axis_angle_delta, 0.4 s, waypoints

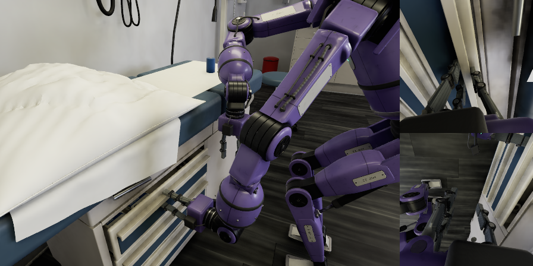R 388 191 200, 0 0 -100, 98 -17 0, 54. L 560 376 93, 98 -18 0, 0 0 100, 19. Camera 207 924 693, 34 -81 -47, -92 -39 0

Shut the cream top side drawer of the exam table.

right position: 0.0 0.0 0.0
left position: 1.0 -0.2 0.2; rotation: -0.38 -0.25 -0.89 0.1; gripper: 0.0
